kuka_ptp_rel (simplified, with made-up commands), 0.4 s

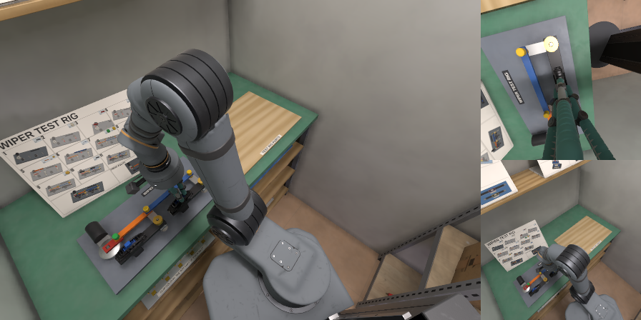R joints -32 -6 7 136 -19 44 63, 395 209 105, 5 -6 -100, -51 -86 3, 13. Torso joints 745. Camera 9 142 731, 57 -21 -79, -35 -94 0

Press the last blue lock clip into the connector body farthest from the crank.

PTP_REL {A1 0.11, A2 -0.27, A3 -1.94, A4 -1.30, A5 -0.56, A6 3.77, A7 -1.56}
GRIP(0.0)
